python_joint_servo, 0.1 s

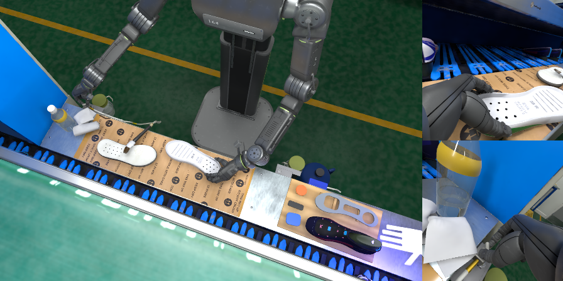R joints -8 30 16 68 0 -44 76, 366 -587 14, 22 4 -98, 20 -98 0, 4, tips 20 27 105, 13 50 105, 5 38 54, -8 34 49, -18 34 44. L joints 6 12 -22 67 82 -36 -22, 453 45 27, -12 -76 -64, -99 17 0, 63, tips 14 -3 106, 17 -78 106, 3 -80 105, -11 -81 103, -24 -79 90. Torso joints 853. Base. Camera 781 188 1252, -33 -14 -93, -35 94 -2
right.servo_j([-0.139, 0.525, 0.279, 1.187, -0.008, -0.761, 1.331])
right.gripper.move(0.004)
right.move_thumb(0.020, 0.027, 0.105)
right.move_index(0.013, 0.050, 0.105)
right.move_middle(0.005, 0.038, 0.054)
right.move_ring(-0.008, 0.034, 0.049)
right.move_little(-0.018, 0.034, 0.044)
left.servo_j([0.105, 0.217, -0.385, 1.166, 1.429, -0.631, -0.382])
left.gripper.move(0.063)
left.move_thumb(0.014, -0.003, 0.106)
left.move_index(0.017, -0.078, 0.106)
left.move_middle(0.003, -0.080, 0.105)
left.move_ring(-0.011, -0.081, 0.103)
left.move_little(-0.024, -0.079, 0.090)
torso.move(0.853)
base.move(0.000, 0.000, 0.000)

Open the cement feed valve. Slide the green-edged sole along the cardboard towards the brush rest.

right.servo_j([-0.172, 0.657, 0.149, 1.152, 0.225, -0.634, 1.085])
right.gripper.move(0.000)
right.move_thumb(0.013, 0.031, 0.104)
right.move_index(0.013, 0.047, 0.104)
right.move_middle(0.005, 0.037, 0.057)
right.move_ring(-0.008, 0.035, 0.050)
right.move_little(-0.018, 0.034, 0.046)
left.servo_j([0.133, 0.196, -0.492, 1.151, 1.411, -0.555, -0.329])
left.gripper.move(0.049)
left.move_thumb(0.013, -0.029, 0.104)
left.move_index(0.017, -0.064, 0.107)
left.move_middle(0.004, -0.074, 0.105)
left.move_ring(-0.010, -0.076, 0.103)
